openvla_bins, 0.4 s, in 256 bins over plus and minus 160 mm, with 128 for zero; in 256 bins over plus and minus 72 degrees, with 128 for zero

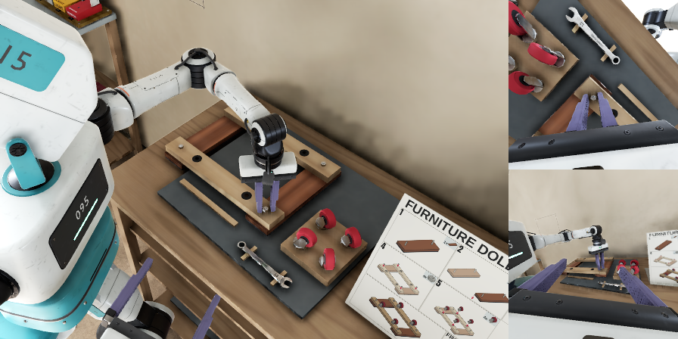R -134 209 932, 36 -62 69, 88 47 -3, 128. L 30 92 1298, -1 69 73, -99 8 -9, 22. Base. Camera 1076, 1 -69 -73

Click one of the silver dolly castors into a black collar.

128 128 128 128 128 128 255 133 116 115 124 128 127 92 128 128 128
